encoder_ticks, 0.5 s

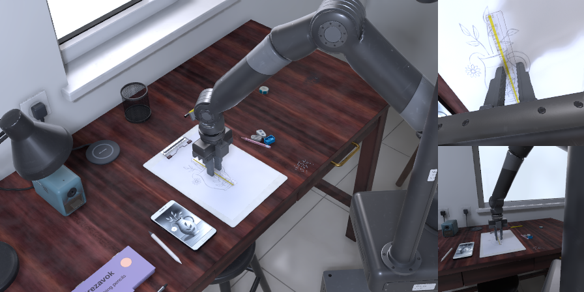R joints -61 45 9 95 -9 41 29, 289 564 17, 0 0 -100, 71 -71 0, 19. Camera -859 551 1207, 72 0 -69, -4 -100 -4
1358,2562,2147,3129,1945,2510,2374,19

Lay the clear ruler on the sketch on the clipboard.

1357,2561,2147,3128,1944,2512,2375,33
